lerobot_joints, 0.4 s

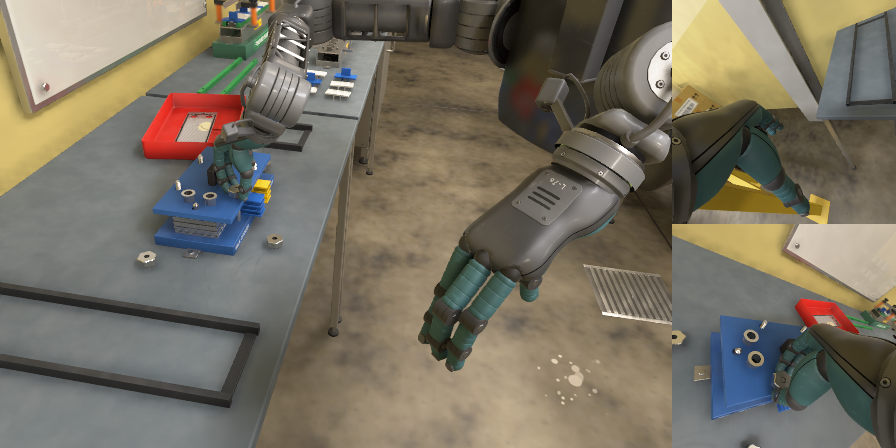R joints 86 49 -94 107 60 -112 135, 515 -288 85, 0 0 -100, 17 -99 0, 21, tips 15 27 124, 24 64 125, 6 63 125, -10 43 56. L joints 59 57 -40 126 57 -98 52, 496 235 229, 0 0 -100, -100 0 0, 96, tips 15 12 123, 21 -106 124, 4 -106 125, -12 -107 122. Torso joints 263. Base. Camera 792 433 533, -46 -69 -56, -85 53 5
{"right_j1.pos": 85.7, "right_j2.pos": 48.8, "right_j3.pos": -93.6, "right_j4.pos": 107.4, "right_j5.pos": 60.2, "right_j6.pos": -111.9, "right_j7.pos": 135.5, "right_grip.pos": 22, "right_thumb_x.pos": 14.6, "right_thumb_y.pos": 27.5, "right_thumb_z.pos": 124.1, "right_index_x.pos": 23.8, "right_index_y.pos": 63.5, "right_index_z.pos": 125.0, "right_middle_x.pos": 5.7, "right_middle_y.pos": 63.3, "right_middle_z.pos": 124.6, "right_ring_x.pos": -10.4, "right_ring_y.pos": 42.6, "right_ring_z.pos": 56.2, "left_j1.pos": 59.0, "left_j2.pos": 56.6, "left_j3.pos": -39.8, "left_j4.pos": 126.0, "left_j5.pos": 57.3, "left_j6.pos": -97.6, "left_j7.pos": 51.5, "left_grip.pos": 100, "left_thumb_x.pos": 15.1, "left_thumb_y.pos": 12.0, "left_thumb_z.pos": 123.1, "left_index_x.pos": 21.1, "left_index_y.pos": -105.7, "left_index_z.pos": 124.2, "left_middle_x.pos": 4.0, "left_middle_y.pos": -106.2, "left_middle_z.pos": 125.3, "left_ring_x.pos": -12.5, "left_ring_y.pos": -106.9, "left_ring_z.pos": 121.5, "t1.pos": 263.5, "forward.pos": 0.0, "left.pos": 0.0, "turn_left.pos": 0.0}

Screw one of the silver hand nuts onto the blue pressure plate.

{"right_j1.pos": 92.5, "right_j2.pos": 52.3, "right_j3.pos": -96.9, "right_j4.pos": 111.3, "right_j5.pos": 63.4, "right_j6.pos": -110.6, "right_j7.pos": 131.5, "right_grip.pos": 33, "right_thumb_x.pos": 14.3, "right_thumb_y.pos": 20.6, "right_thumb_z.pos": 123.8, "right_index_x.pos": 24.3, "right_index_y.pos": 70.9, "right_index_z.pos": 125.0, "right_middle_x.pos": 5.6, "right_middle_y.pos": 70.3, "right_middle_z.pos": 124.6, "right_ring_x.pos": -10.4, "right_ring_y.pos": 42.1, "right_ring_z.pos": 57.7, "left_j1.pos": 58.8, "left_j2.pos": 56.4, "left_j3.pos": -39.5, "left_j4.pos": 126.1, "left_j5.pos": 57.3, "left_j6.pos": -97.9, "left_j7.pos": 51.5, "left_grip.pos": 100, "left_thumb_x.pos": 15.1, "left_thumb_y.pos": 12.0, "left_thumb_z.pos": 123.1, "left_index_x.pos": 21.1, "left_index_y.pos": -105.7, "left_index_z.pos": 124.2, "left_middle_x.pos": 4.0, "left_middle_y.pos": -106.2, "left_middle_z.pos": 125.3, "left_ring_x.pos": -12.5, "left_ring_y.pos": -106.9, "left_ring_z.pos": 121.5, "t1.pos": 262.5, "forward.pos": 0.0, "left.pos": 0.0, "turn_left.pos": 0.0}
